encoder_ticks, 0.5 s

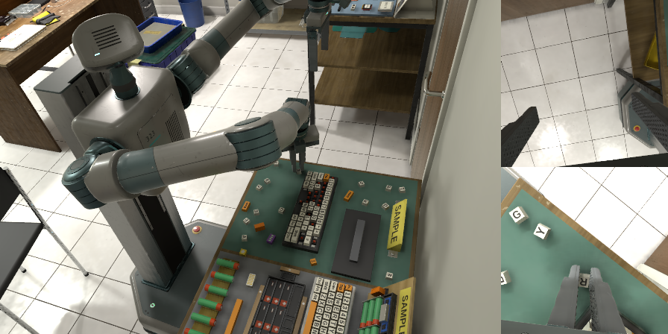R joints 107 -13 -113 92 -70 58 -26, 446 216 20, -6 9 -99, 85 53 0, 14. L joints 124 78 -95 109 107 -114 35, 443 506 268, 0 0 -100, 0 -100 0, 128. Torso joints 602. Base. Camera 768 -665 972, -35 62 -70, 92 38 -13
3260,1903,758,3100,1250,2704,1755,14,3458,2933,970,3293,3266,749,2447,128,602,0,0,2048

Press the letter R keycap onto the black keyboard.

3261,1987,816,3086,1274,2807,1454,11,3458,2931,969,3293,3266,750,2448,128,602,0,0,2048
